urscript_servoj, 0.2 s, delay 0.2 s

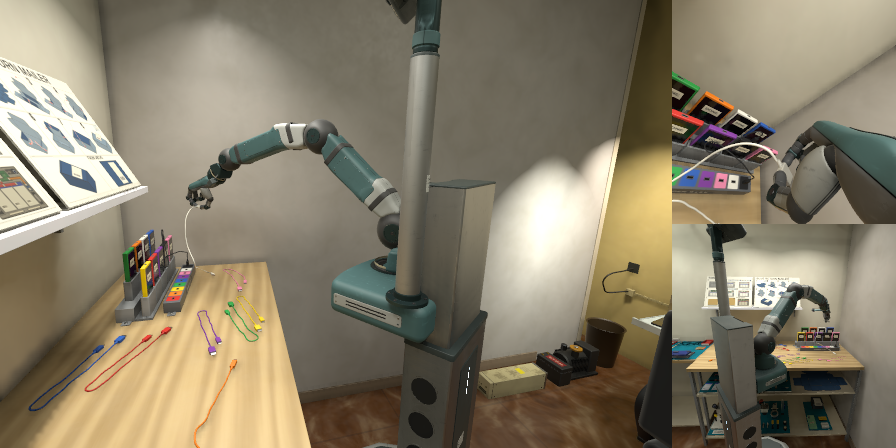R joints -12 39 69 24 -12, 784 162 297, 23 -8 -97, 91 36 18, 3, tips 19 34 106, 18 59 107, 6 45 63. Torso joints 650. Base. Camera -344 781 501, 61 -77 -20, -78 -62 3
servoj([-0.2099, 0.6786, 1.2041, 0.4146, -0.2101])
rq_move(247)
set_thumb([0.019, 0.034, 0.106])
set_index([0.018, 0.059, 0.107])
set_middle([0.006, 0.045, 0.063])
set_torso([0.650])
set_base([0.000, 0.000, 0.0000])

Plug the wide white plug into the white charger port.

servoj([-0.2390, 0.6805, 1.4804, 0.0106, 0.1052])
rq_move(255)
set_thumb([0.019, 0.046, 0.100])
set_index([0.021, 0.046, 0.098])
set_base([0.000, 0.000, 0.0004])
